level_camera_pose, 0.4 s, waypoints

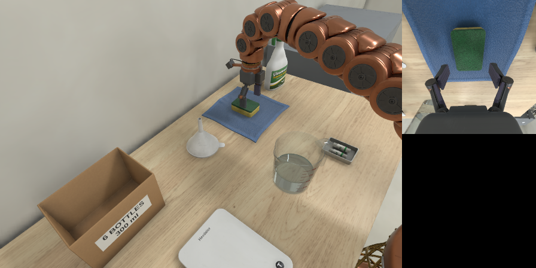R 139 546 742, 3 100 -2, 67 0 74, 82. Camera 611, -6 69 72, 100 9 0
R535637435503600498567500574082

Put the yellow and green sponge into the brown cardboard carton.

R534644436503600497567500574079
